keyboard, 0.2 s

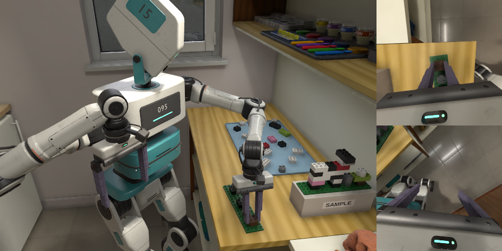R -187 512 627, 0 100 0, -64 0 -77, 128. L 208 742 736, 3 99 -17, -98 0 -21, 30. Base. Camera 775, -1 45 89, 100 2 0

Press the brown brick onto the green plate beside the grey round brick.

L> f1 x11
